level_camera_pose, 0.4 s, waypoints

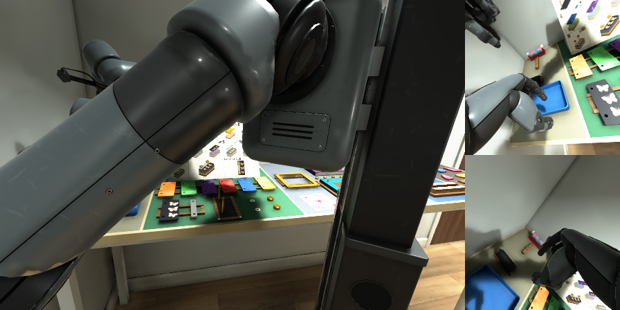R -386 128 667, -1 100 5, -43 -5 90, 22, tips 17 19 123, 26 73 125, 6 44 75, -13 41 67. L -315 264 547, 8 100 -1, 52 -5 -85, 22, tips 17 -19 123, 26 -73 125, 6 -44 75, -13 -40 67. Base. Camera 389, 1 29 96, 100 -4 0
R403532417499600505457495590022t500500500i500500500m500500500r500500500 L421566387508600499552495415022t500500500i500500500m500500500r500500500 B500500500

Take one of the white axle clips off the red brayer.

R404532417499600505457495590022t500499500 L422566387508600499552495415022t500501500r500500499 B585495425
